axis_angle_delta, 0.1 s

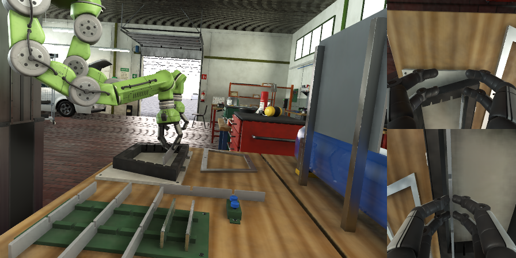R 484 101 78, 19 0 -98, -98 0 -19, 0, tips 18 -9 146, 18 8 146, -18 8 146, -18 -8 147. L 450 384 101, 0 0 -100, 100 0 0, 46, tips 18 31 131, 18 -31 131, -18 -31 131, -18 31 131. Base. Camera 633 -995 288, -6 99 -12, 99 7 8

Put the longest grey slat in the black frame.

right position: 0.0 0.0 -0.4; gripper: 0.0; thumb: 0.0 1.3 -0.6; index: 0.0 -1.8 -0.9; middle: 0.0 -1.8 -0.9; ring: 0.0 2.0 -1.0
left position: 0.0 0.0 0.0; rotation: 0.99 0.10 0.03 0.1; gripper: 4.6; thumb: 0.0 0.0 0.0; index: 0.0 0.0 0.0; middle: 0.0 0.0 0.0; ring: 0.0 0.0 0.0
base: 0.0 0.0 0.0
